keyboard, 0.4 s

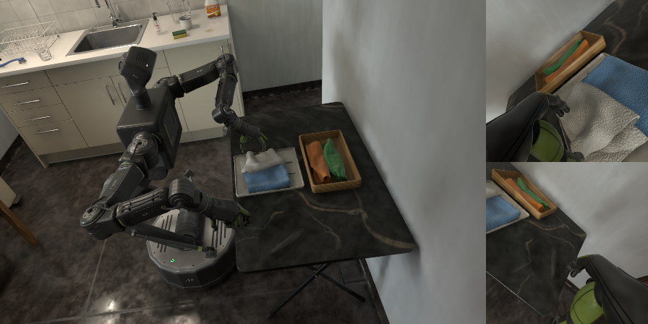R -166 850 667, 0 100 0, 99 0 16, 80, tips 15 -1 124, 24 94 126, 7 94 125, -10 41 66, -21 39 59. L -92 954 1144, 0 100 1, -100 0 0, 71, tips 15 -4 124, 23 -89 125, 6 -90 125, -10 -41 64, -22 -39 58. Base. Camera 1029, -10 66 74, 99 15 0

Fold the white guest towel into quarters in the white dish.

R> x1 L> a3 x1 ring 0 0 1 little 0 0 1
